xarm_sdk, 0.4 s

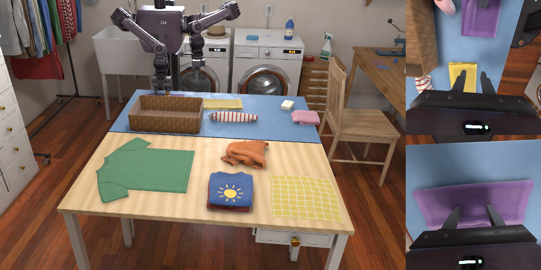R 448 70 20, 0 0 -100, -5 100 0, 62. L 456 283 147, 0 0 -100, -100 -1 0, 34. Base. Camera 2286 490 870, -85 -8 -51, -10 100 0
right.set_servo_cartesian([447.6, 70.2, 20.2, 180.0, -0.1, -177.0])
right.set_gripper_position(477)
left.set_servo_cartesian([456.5, 283.0, 146.5, -179.8, 0.1, -89.4])
left.set_gripper_position(260)
base.move(0.0, 0.0, 0.0)

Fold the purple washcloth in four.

right.set_servo_cartesian([447.9, 70.2, 17.5, 179.6, 0.0, -177.0])
right.set_gripper_position(430)
left.set_servo_cartesian([456.4, 282.8, 146.6, -179.8, 0.2, -89.4])
